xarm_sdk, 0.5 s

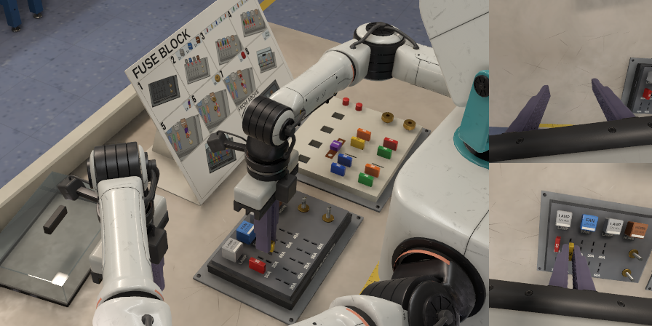R 371 66 62, 0 -1 -100, 13 -99 0, 8. L 391 335 146, 0 0 -100, 32 -95 0, 80. Base. Camera -100 726 953, 46 -59 -66, -79 -62 0
right.set_servo_cartesian([371.5, 66.3, 61.8, 179.7, 0.3, 7.3])
right.set_gripper_position(51)
left.set_servo_cartesian([391.1, 334.9, 145.5, 179.8, 0.2, 18.5])
left.set_gripper_position(533)
base.move(0.0, 0.0, 0.0)

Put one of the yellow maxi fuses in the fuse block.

right.set_servo_cartesian([371.9, 67.6, 52.6, 180.2, 0.0, 7.3])
right.set_gripper_position(0)
left.set_servo_cartesian([391.1, 334.4, 145.8, 179.7, 0.2, 18.5])
